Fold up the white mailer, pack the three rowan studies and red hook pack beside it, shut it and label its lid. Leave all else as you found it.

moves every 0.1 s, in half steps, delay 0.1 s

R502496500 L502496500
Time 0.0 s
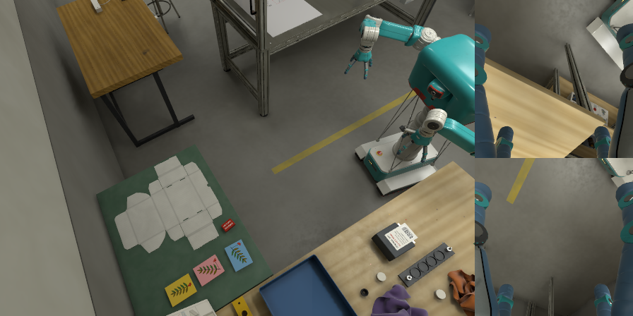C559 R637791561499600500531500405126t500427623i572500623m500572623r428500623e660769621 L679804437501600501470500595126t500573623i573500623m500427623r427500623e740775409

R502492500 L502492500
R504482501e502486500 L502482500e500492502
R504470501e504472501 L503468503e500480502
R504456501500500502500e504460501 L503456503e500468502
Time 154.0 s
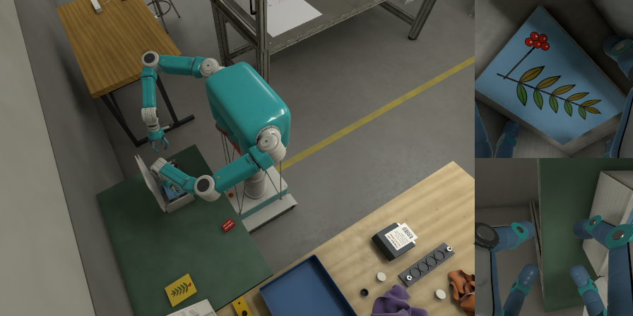C559 R364819465496596474477474406050t500469623i532500623m500532623r469500623e365749549 L381842415500600500587500550107t500559624i588500614m500439625r411500614e443775380

Lt500503498
hold
L502492500m500499499
L500462500
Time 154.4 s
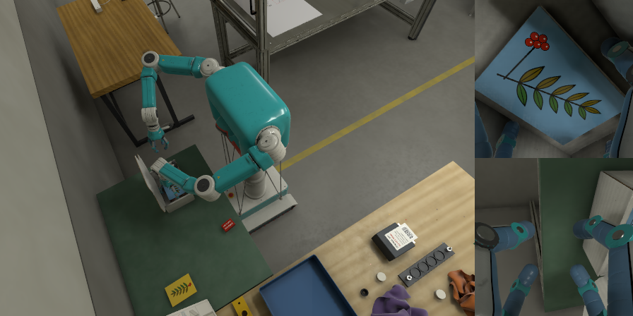C559 R364819465496596474477474406050t500469623i532500623m500532623r469500623e365749549 L381842415500600500587500550110t500561623i588500614m500438624r411500614e443775380

L498426500
L504408501
L512408501e499446477
L528426478500508498500e517456457
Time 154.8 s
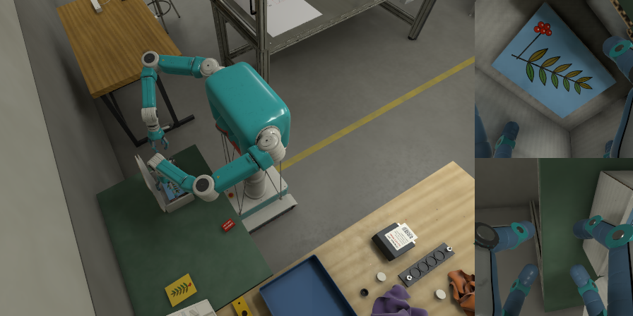C559 R364819465496596474477474406050t500469623i532500623m500532623r469500623e365749549 L382827415500600500587500549110t500561623i588500614m500437623r411500614e443765376

L545444451500516498500
L555470427500522500500
L556488415500526500500
L556496413499526498500
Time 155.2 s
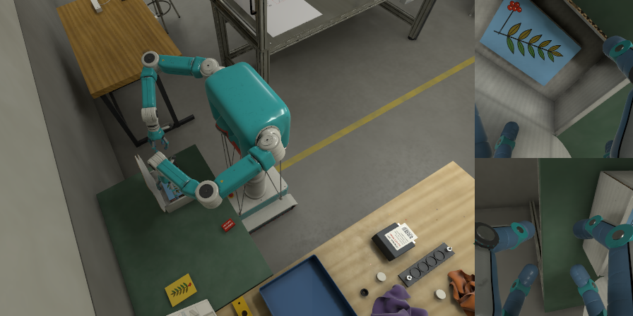C559 R364819465496596474477474406050t500469623i532500623m500532623r469500623e365749549 L391817403499600500593501538111t500561623i588500614m500437623r411500614e453762361

L559496411499526498500
L559496411500526500500
L557496411500526500500
L557496411500526498500e576484451
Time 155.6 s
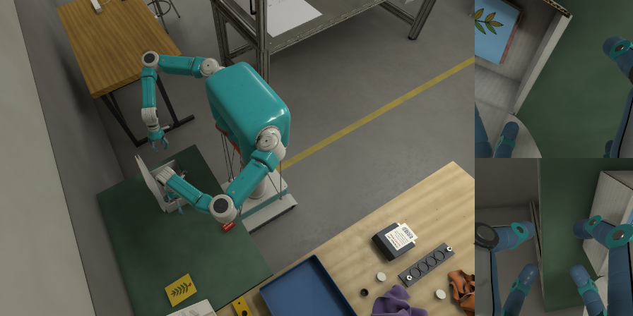C559 R364819465496596474477474406050t500469623i532500623m500532623r469500623e365749549 L404817383499600500598501518111t500561623i588500614m500437623r411500614e469761347

L556496413500526498500
L555498410500530500500
L549500407500532500500
L536502404499538498500
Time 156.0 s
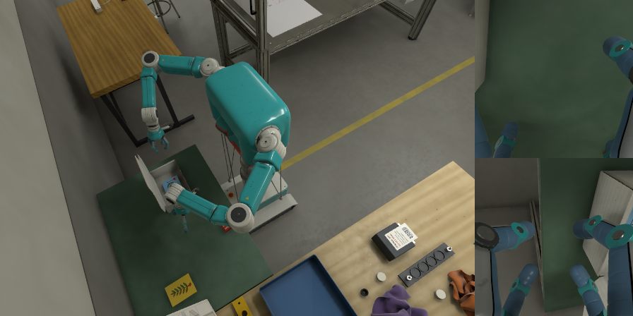C559 R364819465496596474477474406050t500469623i532500623m500532623r469500623e365749549 L416817363499600500600501497111t500561623i588500614m500437623r411500614e485758339

L522504400499546498500
L509508397500554500500
L501510395500560500500
L496512398500562500500
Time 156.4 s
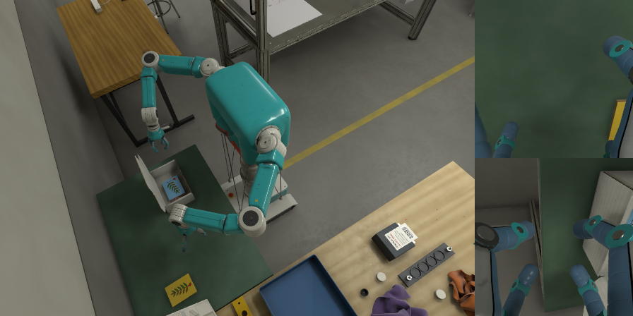C559 R364819465496596474477474406050t500469623i532500623m500532623r469500623e365749549 L419819341500600501592500462111t500561623i588500614m500437623r411500614e491758337

L494510406500558500500
L497506444498538500500
L500498482
hold
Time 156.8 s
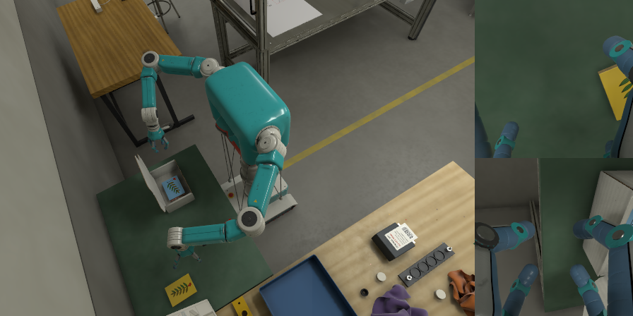C559 R364819465496596474477474406050t500469623i532500623m500532623r469500623e365749549 L418821325500600501574500433111t500561623i588500614m500437623r411500614e489759338

L501496502
hold
L504498501 B500500499
R501498502 L504498499 B500500498
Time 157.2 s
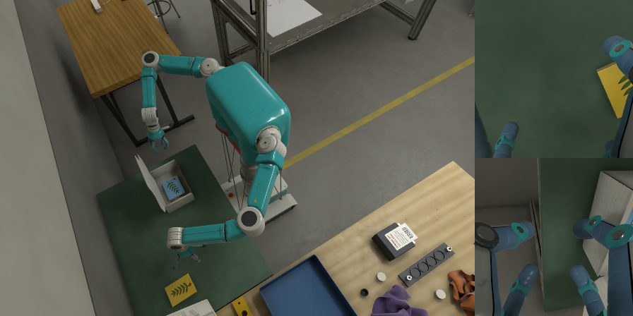C559 R364819465496596474477474406050t500469623i532500623m500532623r469500623e365749549 L418821325500600500574500433111t500561623i588500614m500437623r411500614e489759337

R501496504 L506496499 B500500495
R502496509500502500500 L506496499500498500500 B500500492
R501498513 L509496498 B500500490
R501498513500502500500 L513496497500498500500 B500499488
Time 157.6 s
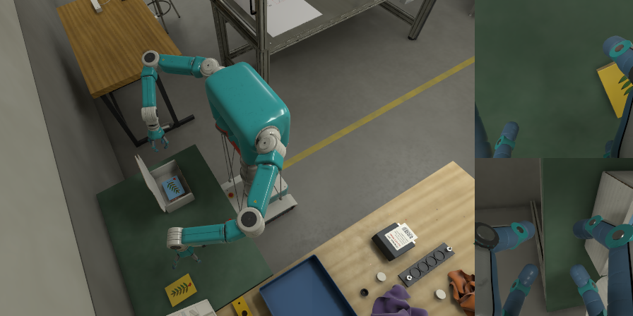C559 R363819467495596474475474407050t500469623i532500623m500532623r469500623e366749552 L418821325500600500574500433111t500561623i588500614m500437623r411500614e488759337

R502496509500502500500 L516498496500498500500 B500499487
R502496509500502500500 L520498495500496500500 B500499485
R500498508 L525498492500496500500 B500498484
R500498508 L529496491500496500500 B500497483
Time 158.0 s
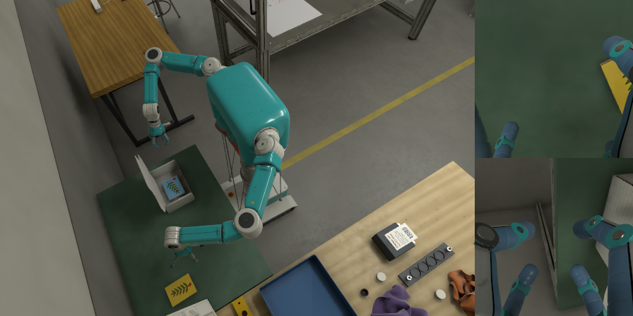C559 R363819474494596474470474408050t500469623i532500623m500532623r469500623e370749558 L415821326500600500573500431111t500561623i588500614m500437623r411500614e486758335

R500496508500502500500 L531498489500494500500e529488493 B500497482
R500496508 L534498488500492500500 B500496481
R500498508 L536496486500492500500 B500495480
R500498508 L541498485500494500500 B500494479
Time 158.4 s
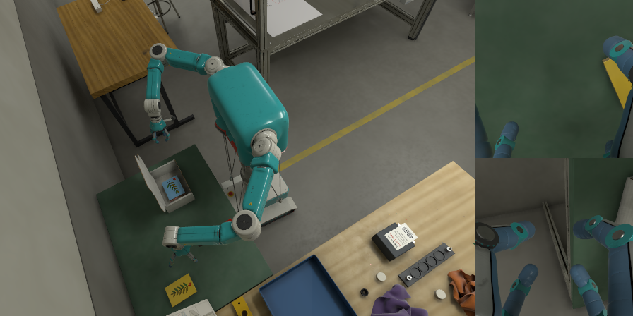C559 R363819481492596475464474411050t500469623i532500623m500532623r469500623e376749565 L414821326500600500572500431111t500561623i588500614m500437623r411500614e485756332

R500496508 L543498486502492500500 B500493478
R500496508500502500500 L543496486502492500500 B500492477
R500498508 L543496484500492500500 B500491476
R501498506 L545498484500492500500 B500490476
